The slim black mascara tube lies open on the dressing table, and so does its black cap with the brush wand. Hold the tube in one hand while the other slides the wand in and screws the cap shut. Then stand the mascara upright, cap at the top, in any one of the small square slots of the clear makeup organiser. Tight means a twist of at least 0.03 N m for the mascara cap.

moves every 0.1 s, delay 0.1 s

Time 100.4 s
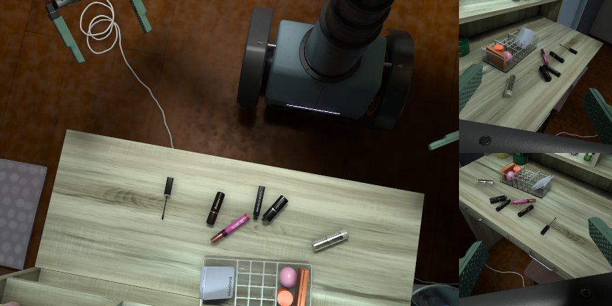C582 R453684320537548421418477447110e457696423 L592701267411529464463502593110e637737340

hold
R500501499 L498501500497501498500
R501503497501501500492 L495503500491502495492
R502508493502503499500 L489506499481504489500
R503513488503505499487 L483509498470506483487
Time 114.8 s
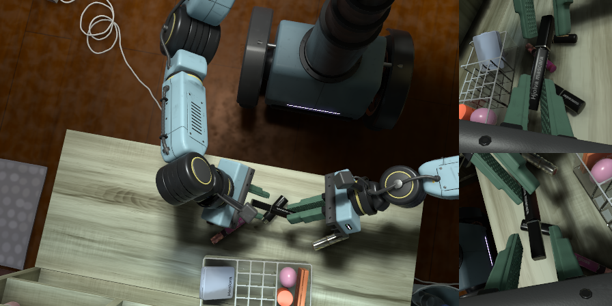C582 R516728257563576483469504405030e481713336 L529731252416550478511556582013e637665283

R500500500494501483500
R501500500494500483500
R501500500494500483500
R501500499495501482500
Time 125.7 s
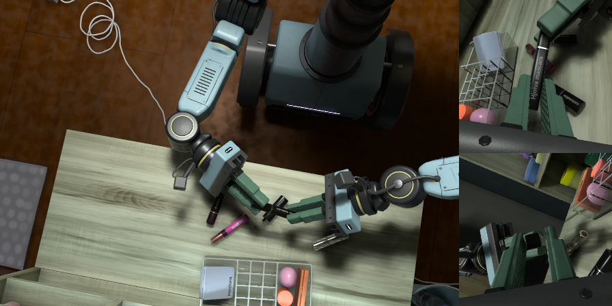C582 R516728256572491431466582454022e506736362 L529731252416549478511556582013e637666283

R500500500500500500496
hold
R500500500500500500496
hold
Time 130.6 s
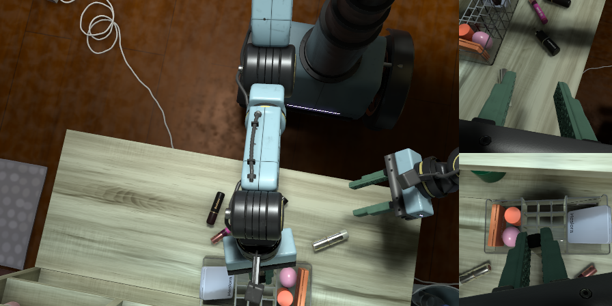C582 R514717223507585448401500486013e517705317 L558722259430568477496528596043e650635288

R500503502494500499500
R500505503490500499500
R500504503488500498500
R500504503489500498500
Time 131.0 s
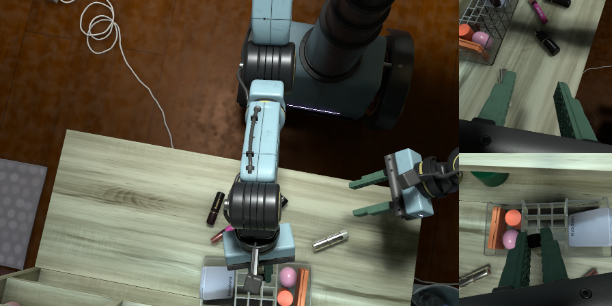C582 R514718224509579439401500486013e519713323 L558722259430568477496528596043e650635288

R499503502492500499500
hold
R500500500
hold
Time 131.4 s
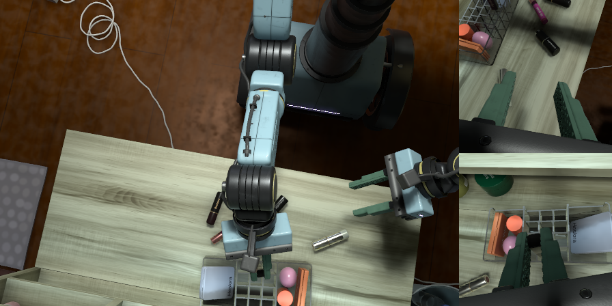C582 R514719225510572432401500486013e519716326 L558722259430568477496528596043e650635288

hold
R500502500
R500505500
R500511500
R500515499
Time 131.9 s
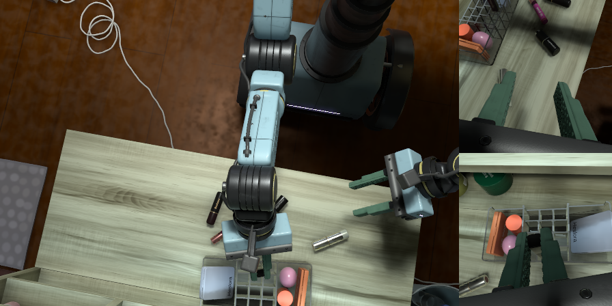C582 R514721225510573432401500486013e519717327 L558722259430568477496528596043e650635288

R500518499
R500519500
R500518501
R500514500
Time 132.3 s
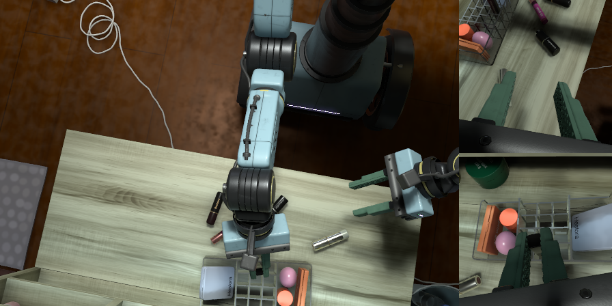C582 R514729225510573432401500486013e520719329 L558722259430568477496528596043e650635288

R500511500
R500508500
R500505500
R500502500e496501501
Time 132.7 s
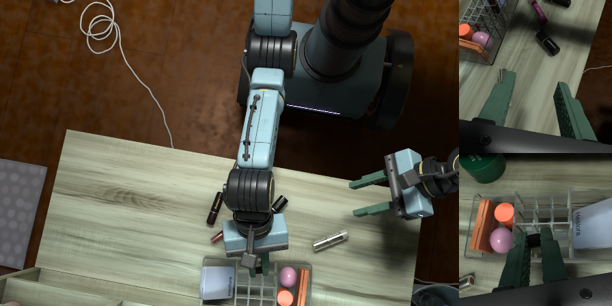C582 R514732225510572432401500486013e520720330 L558722259430568477496528596043e650635288

hold
R499502500
hold
hold
R500503500501500500523
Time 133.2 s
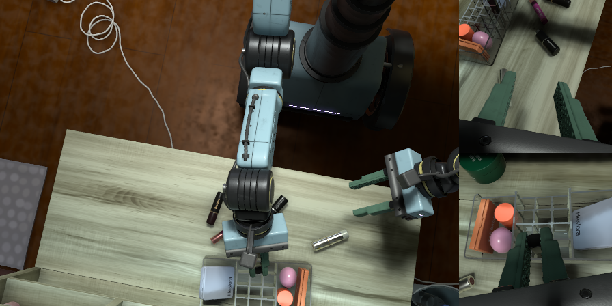C582 R514732225510572432401500486013e519720331 L558722259430568477496528596043e650635288

hold
R500500499
hold
R500498502
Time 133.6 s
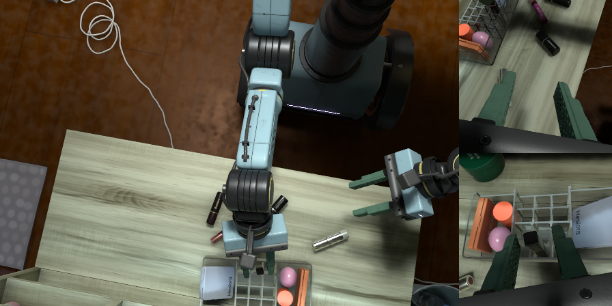C582 R514733225510573432401500486036e519720330 L558722259430568477496528596043e650635288

R499495505
R499491509
R499486514
R499482519
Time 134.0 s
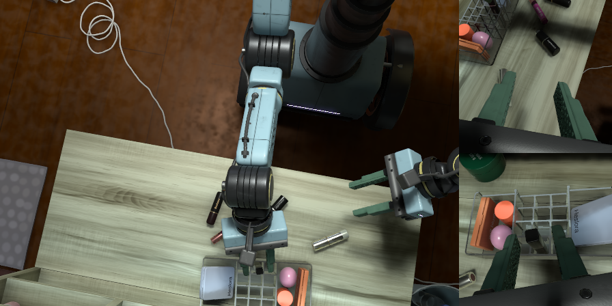C582 R514730228510573432401500486036e519722332 L558722259430568477496528596043e650635288

R500480523
R501480526
R502480528
R502483525e500506508
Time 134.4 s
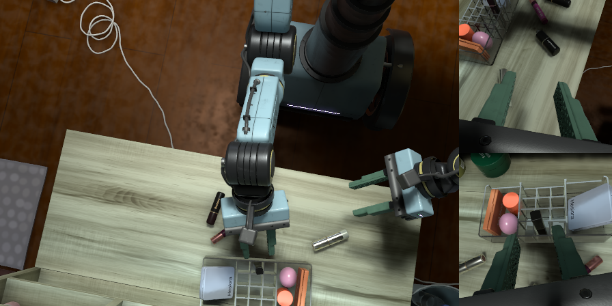C582 R514722238510573432401500486036e521724336 L558722259430568477496528596043e650635288

R502488519
R501493511
hold
hold
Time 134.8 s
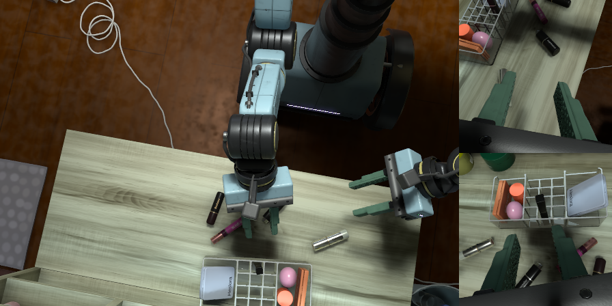C582 R514717245510573432401500486036e521726337 L558722259430568477496528596043e650635288

hold
hold
hold
hold
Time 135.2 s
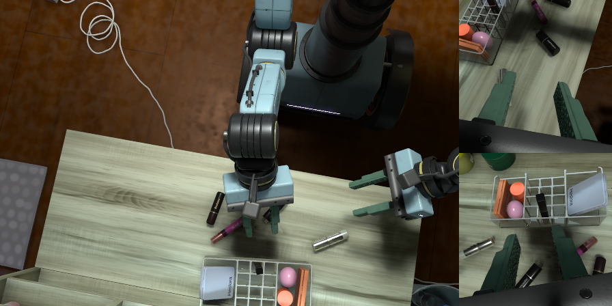C582 R515717245510573432401500486036e521725337 L558722259430568477496528596043e650635288

hold
hold
hold
hold
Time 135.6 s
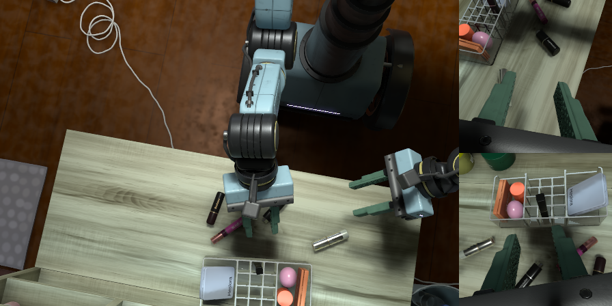C582 R515717245510573432401500486036e521725337 L558722259430568477496528596043e650635288

done
